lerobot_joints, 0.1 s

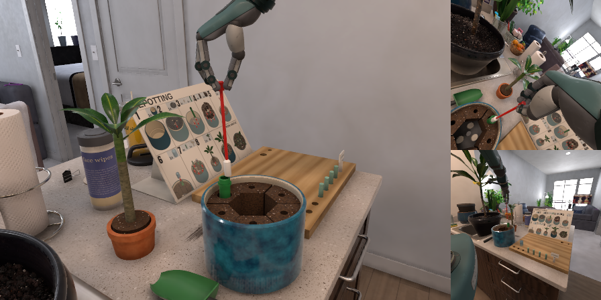R joints -52 20 94 30 0, 420 485 1264, 0 0 -100, 62 79 0, 3, tips 15 36 124, 24 53 125, 7 55 125. Torso joints 790. Base. Camera -84 759 1358, 82 -45 -36, -49 -87 -3
{"j1.pos": -52.0, "j2.pos": 19.9, "j3.pos": 93.6, "j4.pos": 29.6, "j5.pos": 0.2, "grip.pos": 4, "thumb_x.pos": 15.1, "thumb_y.pos": 35.9, "thumb_z.pos": 124.0, "index_x.pos": 24.1, "index_y.pos": 53.4, "index_z.pos": 125.4, "middle_x.pos": 6.6, "middle_y.pos": 55.4, "middle_z.pos": 125.3, "t1.pos": 789.5, "forward.pos": 0.0, "left.pos": 0.0, "turn_left.pos": 0.0}

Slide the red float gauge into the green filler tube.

{"j1.pos": -51.8, "j2.pos": 20.4, "j3.pos": 93.0, "j4.pos": 29.8, "j5.pos": 0.0, "grip.pos": 0, "thumb_x.pos": 15.7, "thumb_y.pos": 42.3, "thumb_z.pos": 122.2, "index_x.pos": 23.1, "index_y.pos": 49.6, "index_z.pos": 124.1, "middle_x.pos": 6.4, "middle_y.pos": 51.6, "middle_z.pos": 123.9, "t1.pos": 789.5, "forward.pos": 0.0, "left.pos": 0.0, "turn_left.pos": 0.0}
